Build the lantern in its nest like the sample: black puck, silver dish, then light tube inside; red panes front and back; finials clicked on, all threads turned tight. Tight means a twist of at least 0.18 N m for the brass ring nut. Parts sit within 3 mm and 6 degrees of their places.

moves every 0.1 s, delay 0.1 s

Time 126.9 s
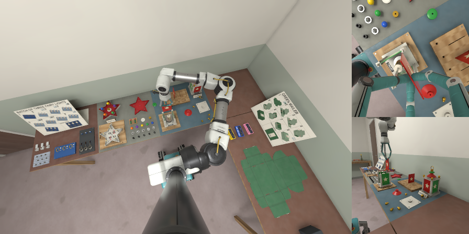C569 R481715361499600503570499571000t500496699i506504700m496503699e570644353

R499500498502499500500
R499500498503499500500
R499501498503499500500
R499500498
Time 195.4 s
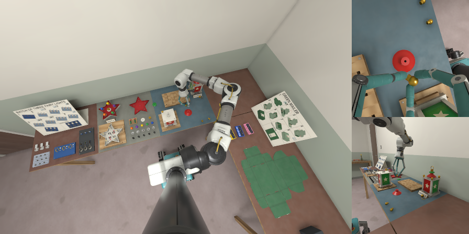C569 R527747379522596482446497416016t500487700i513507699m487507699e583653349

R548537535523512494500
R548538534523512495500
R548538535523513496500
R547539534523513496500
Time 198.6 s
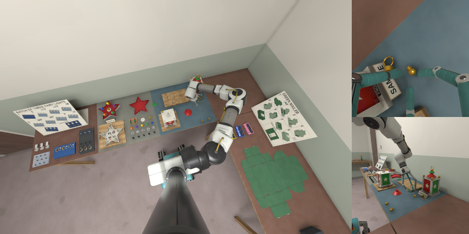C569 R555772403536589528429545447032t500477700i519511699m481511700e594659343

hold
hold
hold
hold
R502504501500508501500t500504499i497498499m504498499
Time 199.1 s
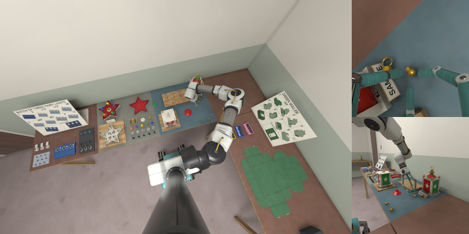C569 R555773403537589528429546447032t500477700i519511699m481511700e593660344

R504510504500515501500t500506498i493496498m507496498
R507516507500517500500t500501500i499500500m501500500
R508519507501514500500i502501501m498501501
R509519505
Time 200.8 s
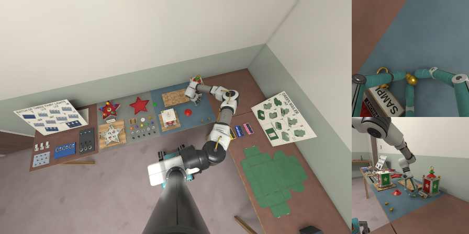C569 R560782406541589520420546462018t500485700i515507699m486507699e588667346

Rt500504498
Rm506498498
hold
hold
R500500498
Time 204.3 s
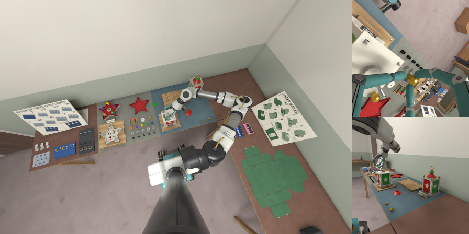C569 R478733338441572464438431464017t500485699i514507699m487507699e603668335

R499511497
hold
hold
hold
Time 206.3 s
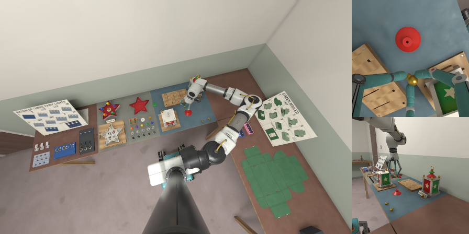C569 R523749376487599510430497429017t500485699i514507699m487507699e610657331

R547537540516494479500
R547537539516494479500
R546538539515494478500
R545538538515494478500
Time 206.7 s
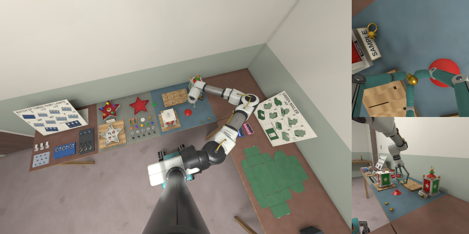C569 R541761391508596527438526426017t500485699i514507699m487507699e608658333

R542540535513495480500e482513513
R535541530511496483500
R523537520507497488500
R512531509
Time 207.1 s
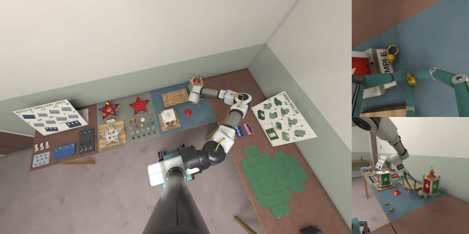C569 R556775404527587541451549428017t500485699i514507699m487507699e602662337

R504518502
R500508499
R499501499501500500500
hold
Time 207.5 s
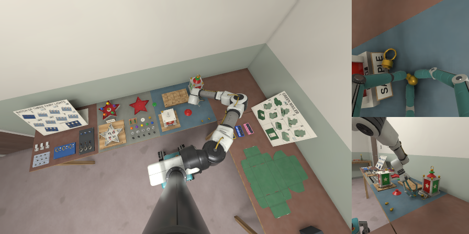C569 R558782406530585543454552428017t500485699i514507699m487507699e599666339

hold
R500499499
Rt500501500i496498499m503499499
Rt500501500i499500500m500500501
Rt500499500i501501500m499501500
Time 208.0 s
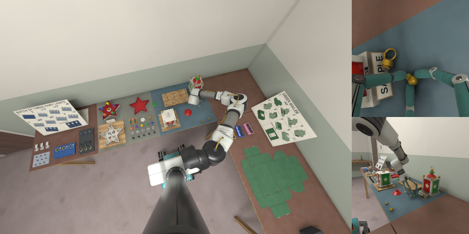C569 R558782406530585544454553429017t500485699i515507699m487507699e599667339

Rt500498500i501501500m498501500
Rt500498500i502501500m498502500
Rt500497500i503502500m497502500
Rt500496500i505504500m494504500
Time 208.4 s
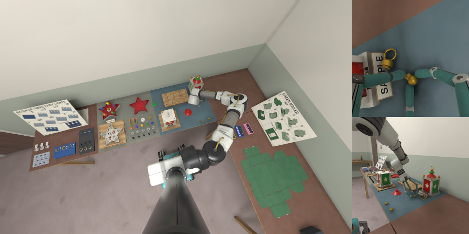C569 R558782406530585543454553429021t500483699i516507699m486507699e599667339

Rt500496500i505505501m493505501
Ri505506501m493506501
hold
Ri504506501m495506501
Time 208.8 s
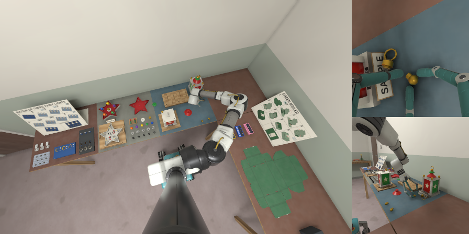C569 R558781406530585544454553429029t500478699i519509699m482509698e599667339

Rm496505502
Ri504505502m496505502
Ri503505502
Ri503505502m496505502
hold
R499499498i503506502m496505502
R499490498m496506502
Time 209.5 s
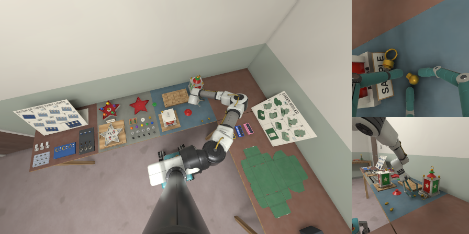C569 R558781407530585544454553429032t500478699i520511699m480511699e599666339

R499480497
R495469491498501502500m498503501
R492465484496501504500i498496499m503497499
R494479485495502504500i497495499m504496499
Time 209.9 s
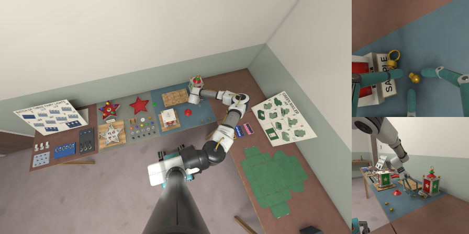C569 R557776405529585543453552428039t500478699i523516701m477516701e601664337

R497496492496501503500m503496499
R500506497497501502500
hold
hold
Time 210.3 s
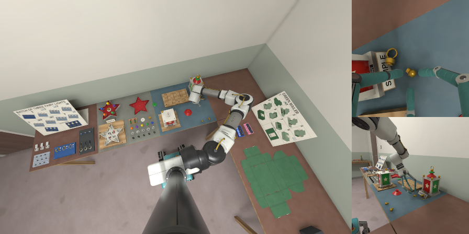C569 R556773402526589538450546427033t500478699i520512700m480512700e604663336

hold
R499499499
hold
hold
R502508503501499500500i498499499m501499499e497502502
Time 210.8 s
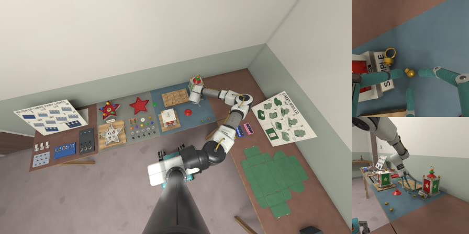C569 R556773402526589538450546426033t500478699i520512700m480512700e604663336

R505517508501498499500t500504499i493496498m507496498
R507522511t500501500i498499500m502499500
R506522510t500503499i496497499m504498499
R504515506t500499501i502501501m498501501
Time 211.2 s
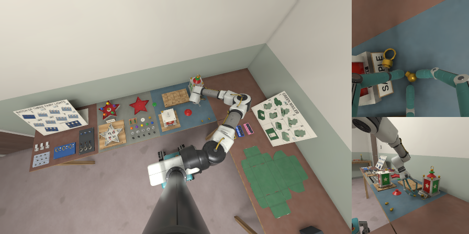C569 R558779405526588539451547426025t500480699i516509699m484509699e602664337

Rm498501501
Ri503502501
Rm497502501
Ri504503501m496503501
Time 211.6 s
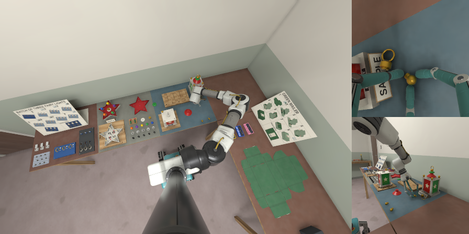C569 R559782406526588539452547426025t500479700i516509699m485509698e601666338

Rm496503502
Rt500505500i498499501m502499501
hold
Rt500506500i497499501m503499501
Rt500505500i496499501m504499501
Rt500501499i500501500m500501500
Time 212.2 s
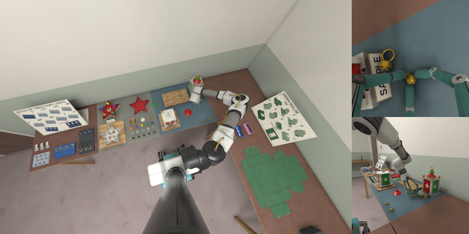C569 R559782406526588539452547426019t500484700i514507699m486507699e601666338

Rt500504498i494498498m505498498
Rt500505498i493497497m507498497
hold
Ri494498499
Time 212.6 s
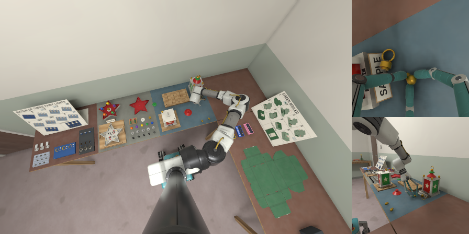C569 R559782406526588539452547426016t500486699i513506699m487506699e601666338

Rm506498499
hold
Ri494498498
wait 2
R500499499
R500498499
R500497499
R499495499
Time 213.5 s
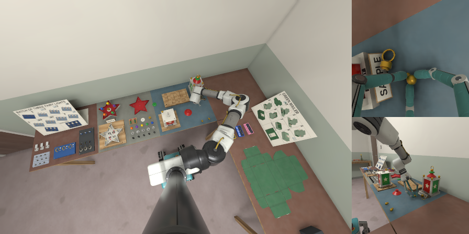C569 R559782406526588539452547426016t500487699i513507699m487506699e601666338

R499493499
R499490498t500503499i493497498m508498497
R499481498
R497470496499500501500
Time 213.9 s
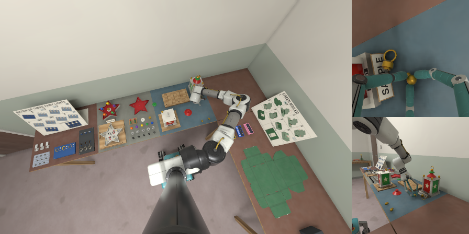C569 R559780406526588539452547426015t500487699i513507699m487507699e601665337

R490457491498501504500i494498498m506498498
R480449483495502508500e515479490
R469449473492504513500
R459455465489505517500t500502500i493497498m507498498
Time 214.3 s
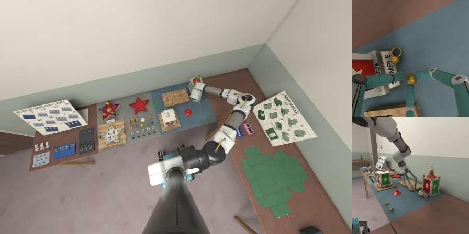C569 R554766403521591536448541425016t500487699i513507699m487507699e605660334

R453462460487506519500
R452465458486507520500
R451466458486507520500
R450467458485507520500e507496494
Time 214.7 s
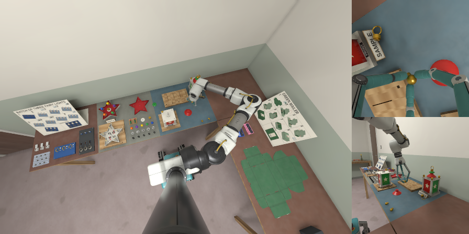C569 R538754389502598521436518425016t500487699i513507699m487507699e609656331

R450468458484506519500
R450469458484506519500
R450469458483506518500
R450469458483507518500
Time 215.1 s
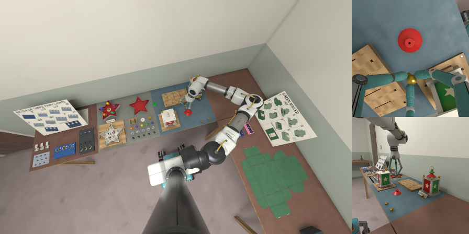C569 R520743374481598504430490430016t500487699i513507699m487507699e610655330

R450469458482507518500
R450470458482506517500
R450470458481506517500m508498498e496506503
R450472457481505517500e496507503
